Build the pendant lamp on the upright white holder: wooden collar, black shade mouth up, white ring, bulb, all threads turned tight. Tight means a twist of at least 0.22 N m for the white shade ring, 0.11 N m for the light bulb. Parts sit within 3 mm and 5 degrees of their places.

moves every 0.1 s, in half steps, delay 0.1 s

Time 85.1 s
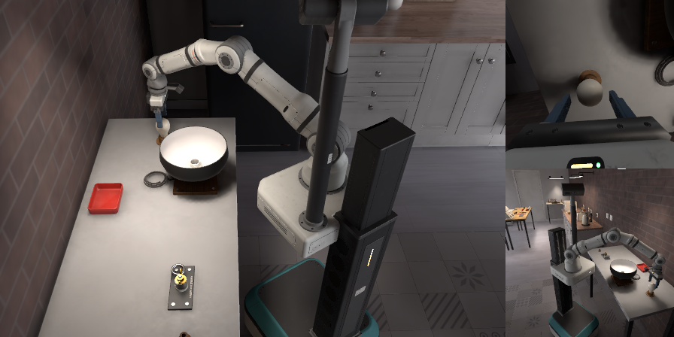C542 R415774624502600500496500400073e488677581

R501510499
R501510499
R500510500
R500512500
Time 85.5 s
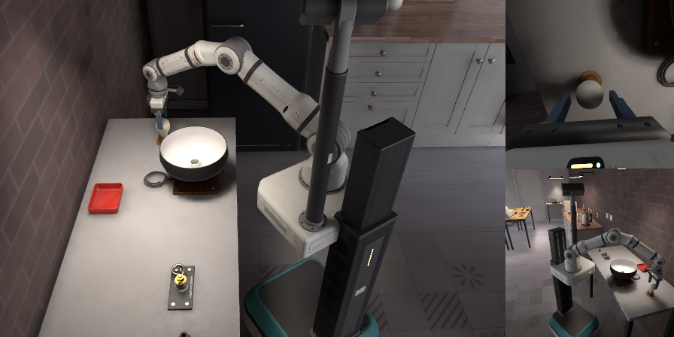C542 R416776624502600500496500400073e487678581

R500512500
R501510499
R500510500
R500510500
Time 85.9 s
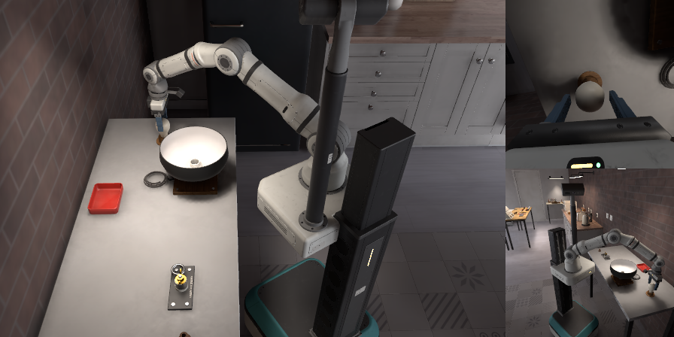C542 R416778624502600500496500400073e487679582

R500512500
R501512499
R501512499
R500510500
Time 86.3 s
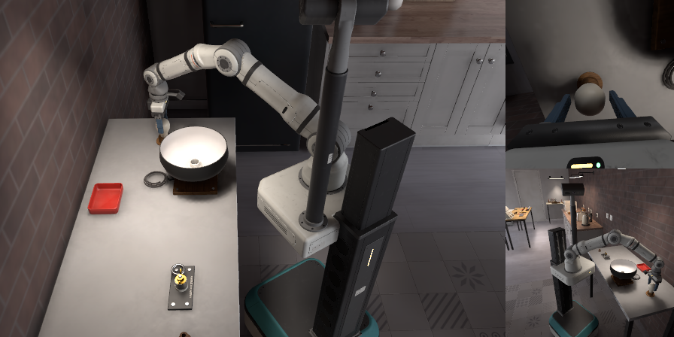C542 R416781624502600500496500400073e486680582

R500510500
R501510501
R501508501
R500506500
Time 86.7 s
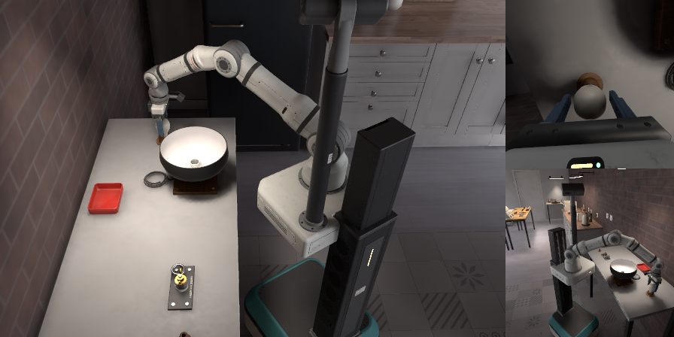C542 R416783624502600500496500400073e486681582

hold
hold
hold
R500498500500500500480
hold
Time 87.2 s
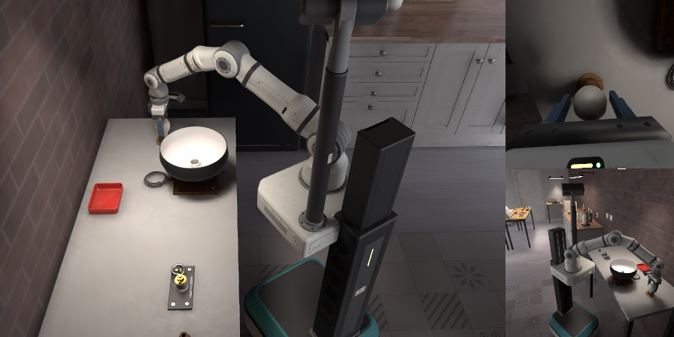C542 R416783624502600500496500400073e486681582

hold
hold
hold
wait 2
R500484500500496503500
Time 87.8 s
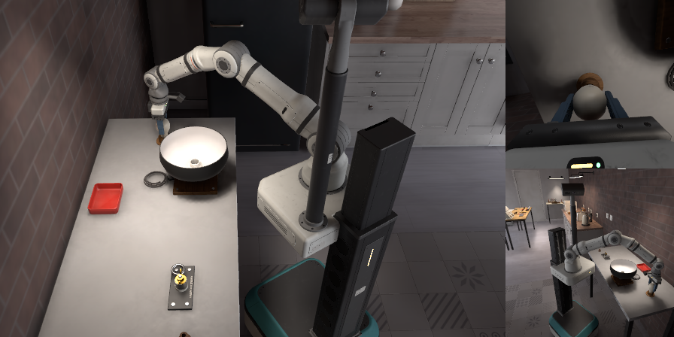C542 R415783624502600500496500400057e486681582

R501464499500490503500
R503436497501478504500
R503422494503466506500
R504408490507450507500
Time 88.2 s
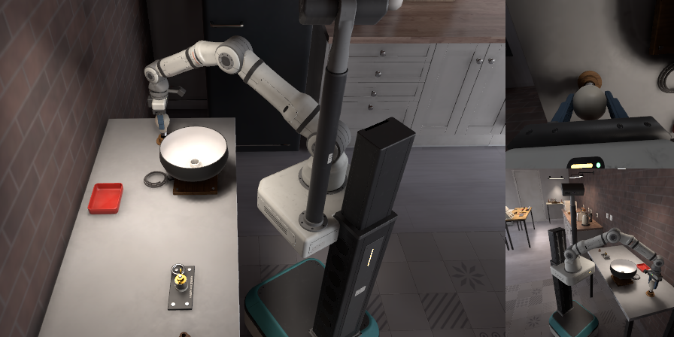C542 R416775624499600501507501400057e488677581

R507404485511438511500
R512402478520434517500
R515408472525434523500
R522414462529434524500
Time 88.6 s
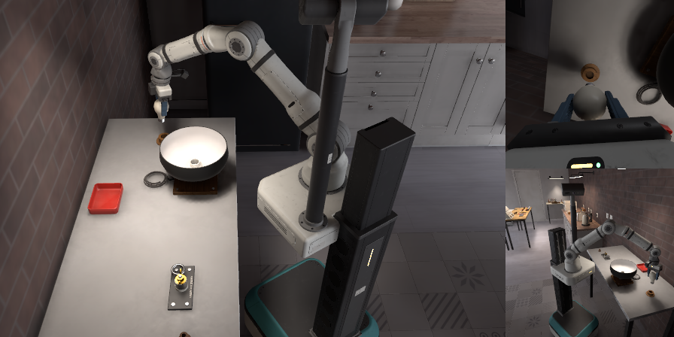C542 R417756621488599508546513412057e496662575

R526420455531434523500
R532428444531434517500
R538438433531432512500
R545452423528430503500
